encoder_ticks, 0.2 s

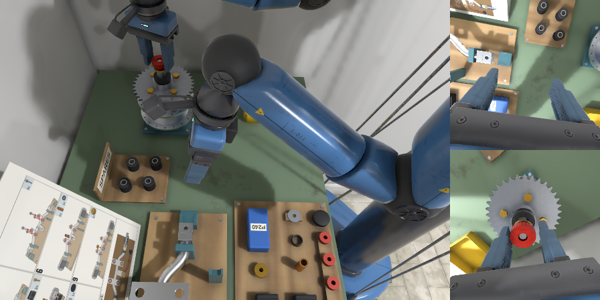R joints -25 36 69 0 -105 118, 590 21 197, 0 0 -100, 100 -6 0, 42. L joints 0 -8 129 -5 -108 -164, 411 233 197, 23 8 -97, 31 -95 0, 80. Torso joints 820. Base. Camera 273 512 676, 16 -54 -83, -94 -33 4
1764,2462,2829,2046,853,3393,42,2046,1961,3517,1994,821,184,80,820,0,0,2048

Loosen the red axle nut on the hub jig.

1765,2464,2826,2047,853,3649,31,2046,1962,3515,1993,821,185,80,820,0,0,2048
